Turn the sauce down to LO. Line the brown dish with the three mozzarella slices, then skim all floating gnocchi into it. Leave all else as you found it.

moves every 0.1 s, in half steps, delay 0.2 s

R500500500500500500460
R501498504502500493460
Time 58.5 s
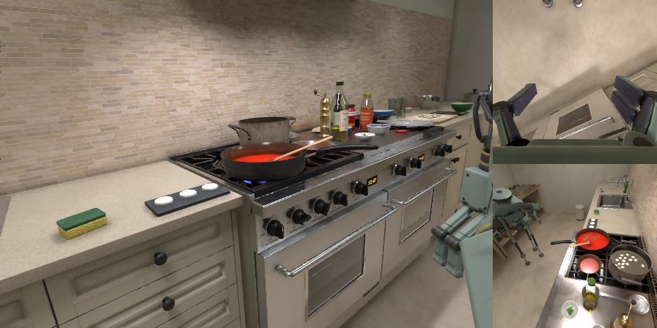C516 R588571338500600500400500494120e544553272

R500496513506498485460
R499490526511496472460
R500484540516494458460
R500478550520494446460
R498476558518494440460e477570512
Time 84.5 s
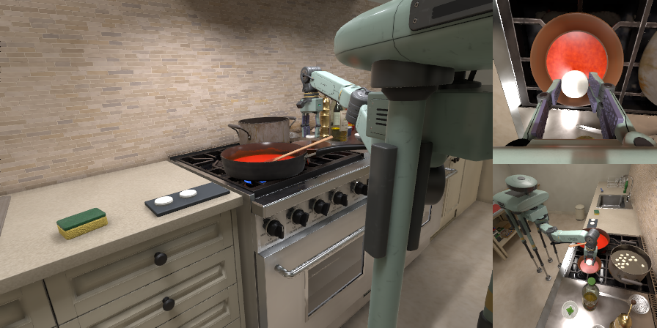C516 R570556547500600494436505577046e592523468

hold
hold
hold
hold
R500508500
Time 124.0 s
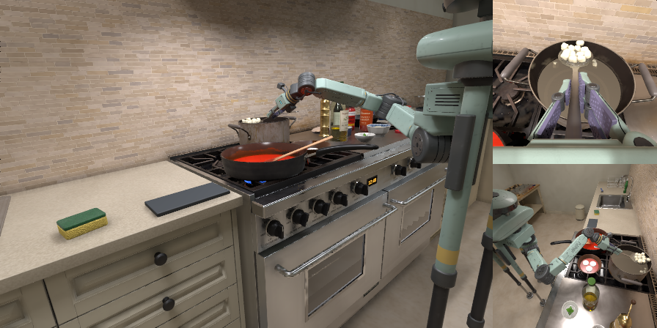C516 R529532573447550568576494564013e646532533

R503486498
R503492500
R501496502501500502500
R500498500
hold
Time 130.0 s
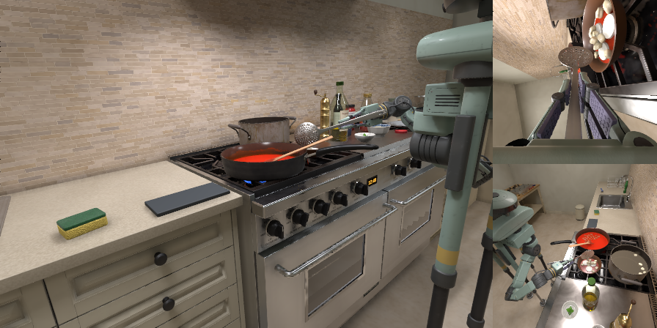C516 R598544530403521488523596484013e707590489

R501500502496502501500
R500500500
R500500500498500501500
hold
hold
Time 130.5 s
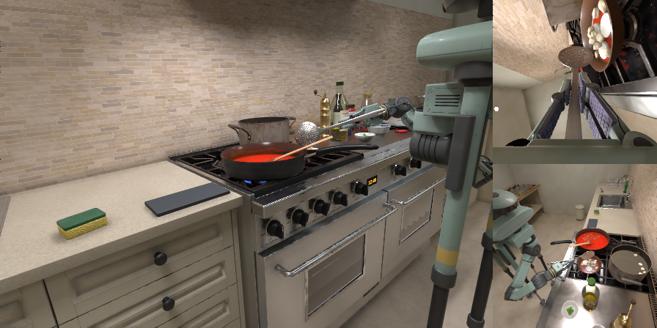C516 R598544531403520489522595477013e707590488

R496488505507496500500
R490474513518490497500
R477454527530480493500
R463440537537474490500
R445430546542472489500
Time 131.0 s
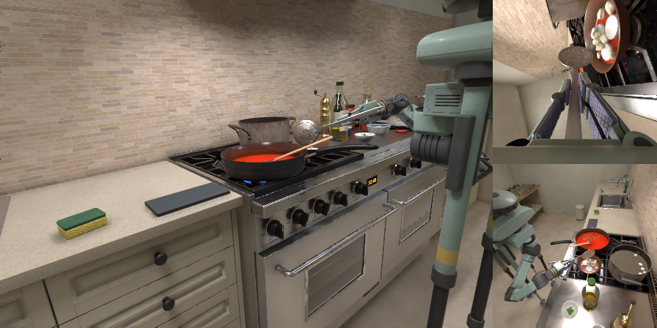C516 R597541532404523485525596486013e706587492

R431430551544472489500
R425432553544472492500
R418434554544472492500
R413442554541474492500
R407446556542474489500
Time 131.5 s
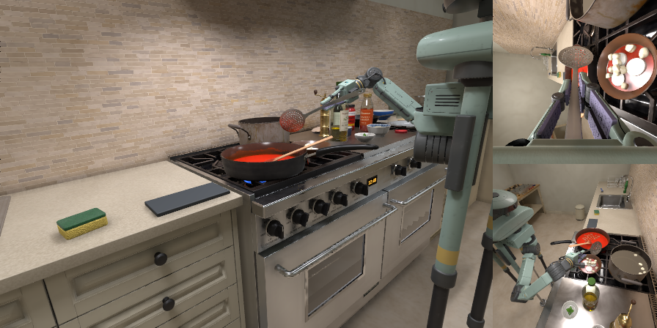C516 R581523545413541472533590529013e690561518

R402456555542474489500
R402466553541476492500
R405472550538476491500
R412476545536478491500
R435482533526486495500
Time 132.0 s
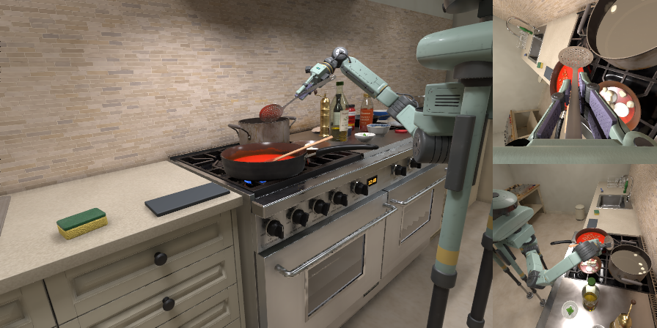C516 R557511559425559470528569567013e659535532

R461490521516492498500
R484496515510498500500
R490498507504498499500
R495500504503500500500
hold
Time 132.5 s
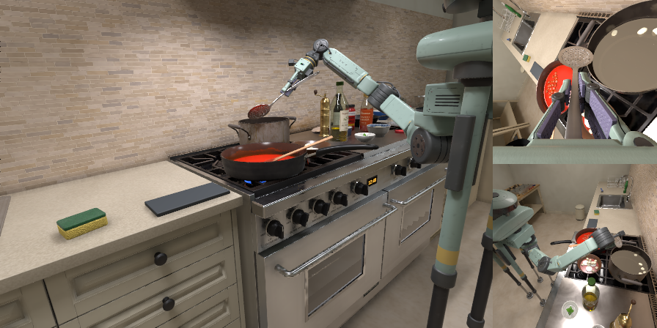C516 R544508565431567473523555581013e638521531

hold
hold
R500498503506504498500
R495496504515508494500
R486494505528514487500
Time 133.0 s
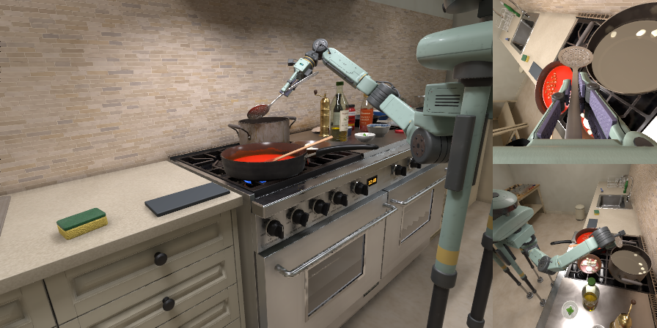C516 R544508565431568474523554581013e637521530

R479494505537518483500
R473500507546522481500
R470510510547522480500e500472487
R468524514547522480500e489486496
R465534516542518479500e476500501
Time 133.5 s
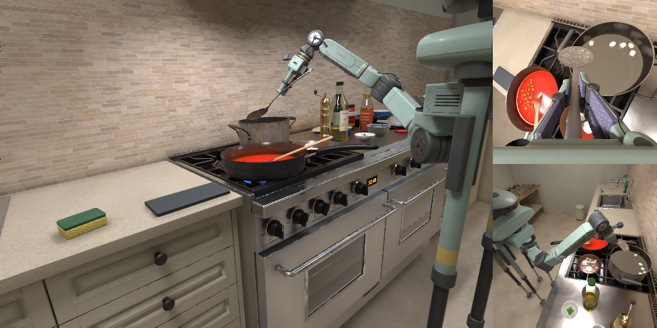C516 R539508567440580507542523588013e639513527

R466542518532514476500e457506502
R466548518518508474500e443504497
R467550517503508478500
R470546513494510485500
R469544508489520496500
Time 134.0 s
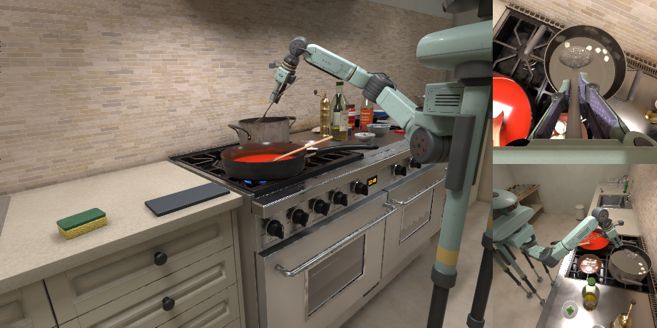C516 R530518571461585536553488584013e630512526

R466542505488530507500
R467540502489538516500
R468536501491544522500
R474528502491544524500
R480524503492544526500
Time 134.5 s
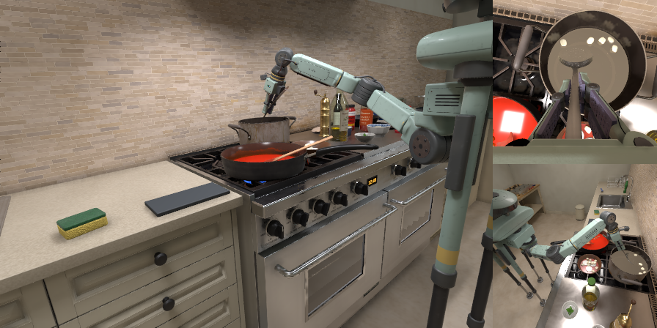C516 R522529573468588536572498569013e619515526

R488518507495542526500
R494514509497540527500
R506514515499536528500
R514516519502530526500
R525514524503520520500
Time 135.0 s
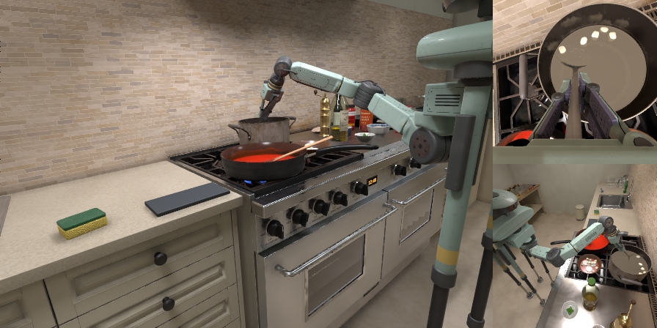C516 R518535575464582545591520537013e621518528

R532512523505510516500
R541512525506500511500e558528514
R545510524509496508500
R546508518511492504500
R547506513513488500500
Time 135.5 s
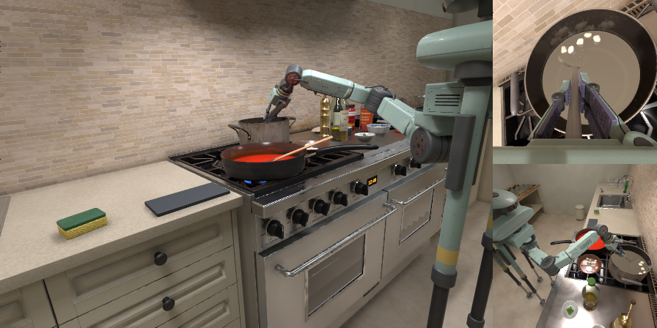C516 R526538581457574552590533528013e634524531

R542500506518484497500
R536494501522484493500
R527488493527484493500
R519480489528486491500
R509468486530492490500
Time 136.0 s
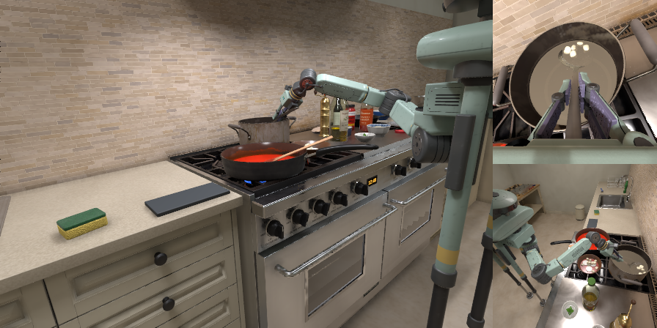C516 R537539583451566558586526543013e649528532

R503458483530496490500
R497454482531500492500
R496458485528502494500
R494468489519502496500
R496480491512500496500
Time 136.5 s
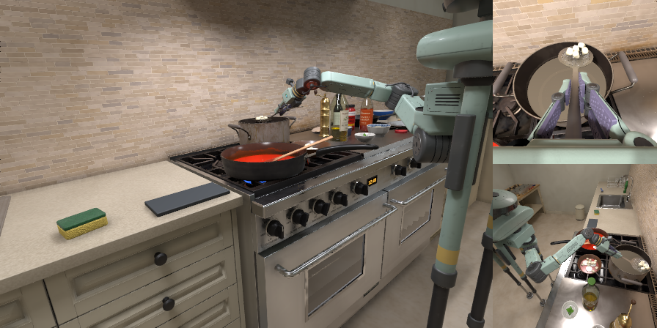C516 R538530579453552571585506552013e654522529

R498490494
R500496497504500499500
hold
R500498500
R500498500501500502500
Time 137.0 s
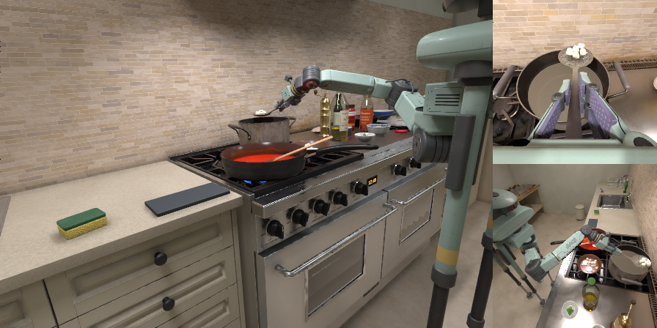C516 R538526577455548576586499551013e653518528

hold
hold
hold
hold
hold
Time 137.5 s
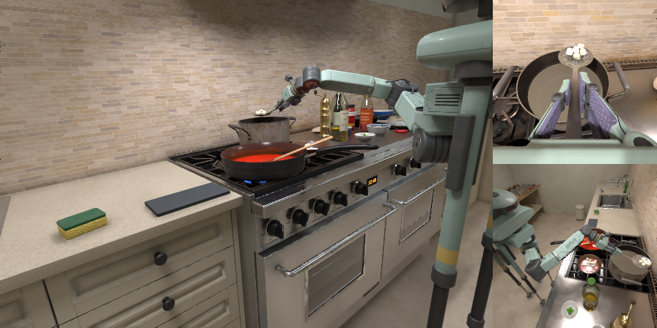C516 R538526577455547576586500551013e653518528

hold
hold
R511498492501494502500
R527498483501488502500
R551496468501478502500
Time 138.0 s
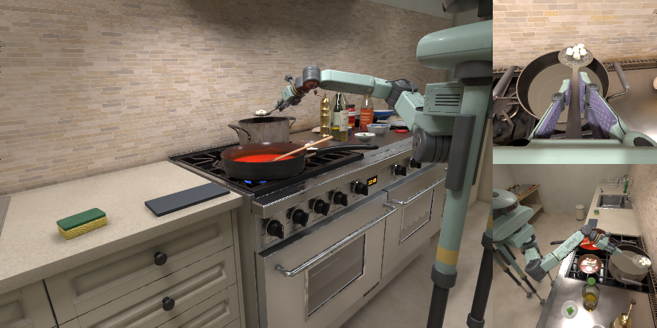C516 R538526577454547575586500552013e653518528

R568496457500470500500
R582498449500462500500
R585498447500458500500
R587500446502456499500
R588500447502456499500
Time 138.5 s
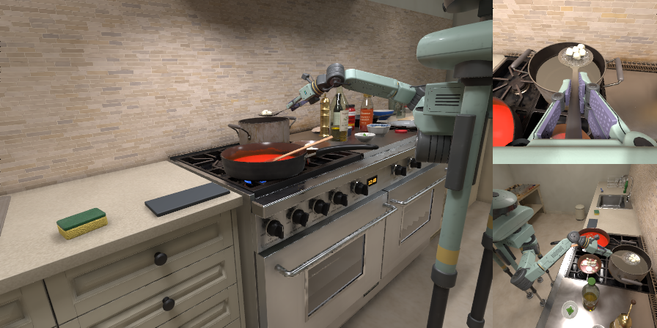C516 R553525567437547561570500572013e674525524

R584502448501454502500
R580502450501454502500
R574504452498456501500e537584475
R570506453498458501500e525582479
R560514453494466502500e519572481
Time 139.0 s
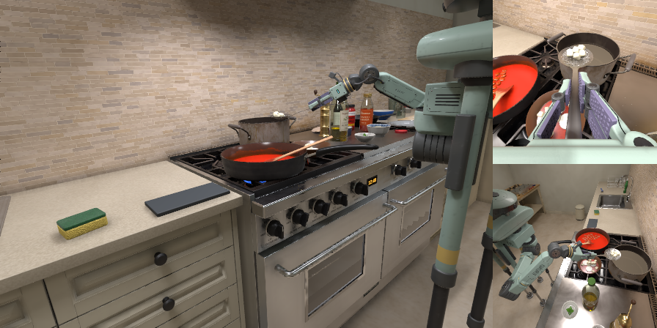C516 R575526554418547532536499593013e697545514

R556524451488474501500
R551534448484480502500
R546538448480484503500
R546542448480488503500
R545544449478488501500
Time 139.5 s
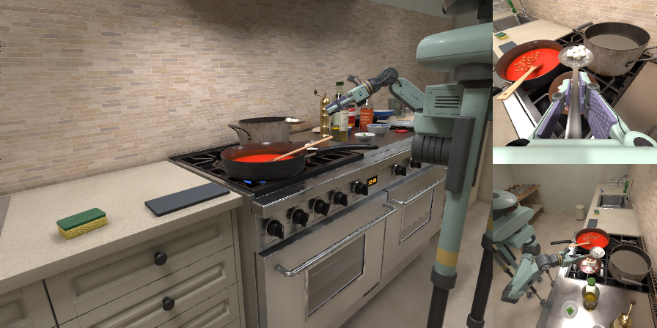C516 R590531541412547507512508599013e702563508

R541542452476490501500
R536536458470492503500
R526526471460498503500
R515516486450504500500
R506508498442508498500
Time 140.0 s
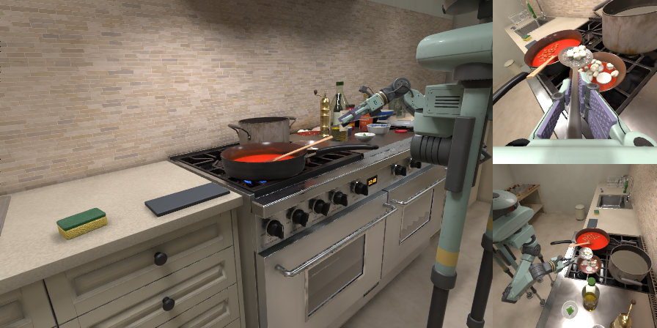C516 R600542530411545489504531595013e707576499

R502504503436512500500
R502502506436514500500
R500502507434514499500
R502502509439512498500
R501502512443512500500
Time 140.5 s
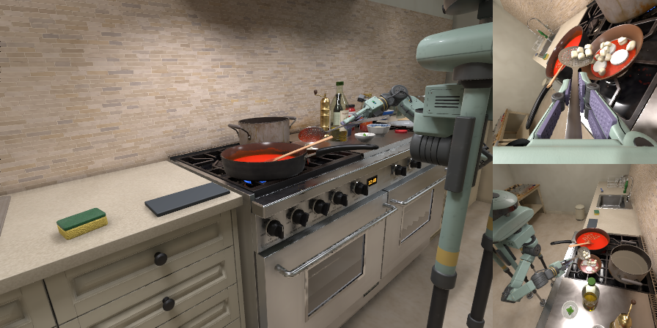C516 R602543529410536475512575565013e708578496

R505502516448512501500
R504502519453510500500
R504502522453508500500
R504502522454508499500
R505502521454510499500
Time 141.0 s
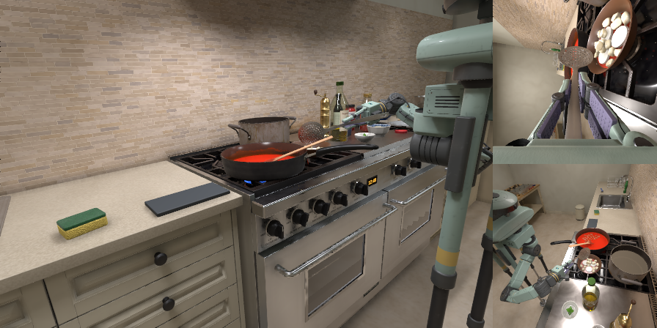C516 R602544533408523469517596521013e709579495

R506500518460510500500
R502502513470506500500
R500500507481504501500
R500500503490502500500
hold
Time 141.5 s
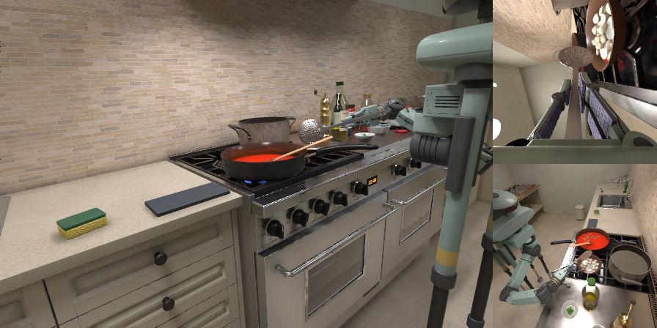C516 R603545538406513469518597486013e710579493

R501500502498500501500
hold
hold
hold
hold
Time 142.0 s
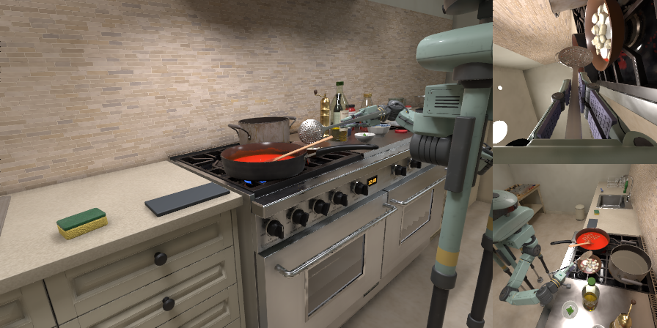C516 R604545538405512470518597482013e710579493

hold
hold
hold
hold
hold
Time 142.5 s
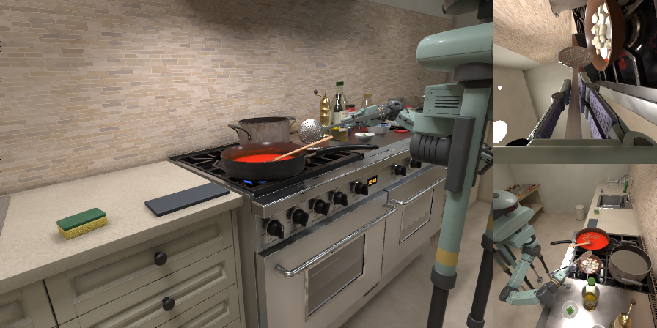C516 R604545538405512470518597483013e710579493

hold
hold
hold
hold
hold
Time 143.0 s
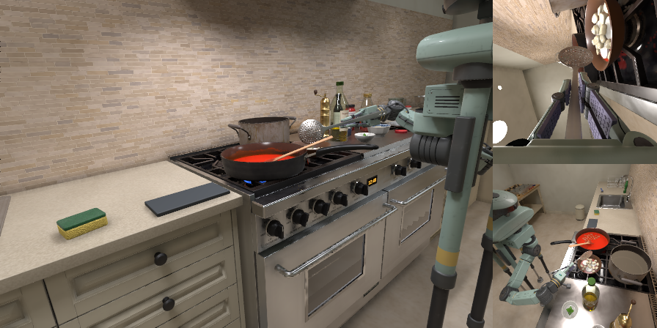C516 R604545538405512470518597483013e710579493

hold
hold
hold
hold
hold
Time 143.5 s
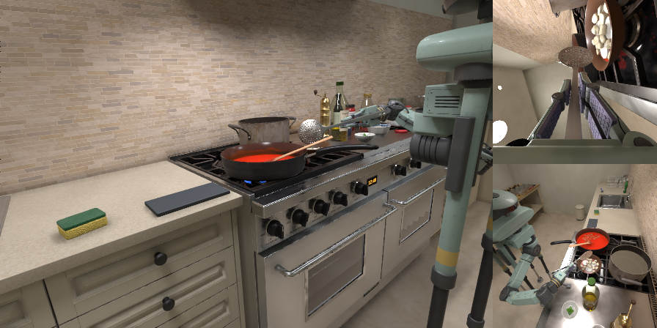C516 R604545538405512470518597483013e710579493

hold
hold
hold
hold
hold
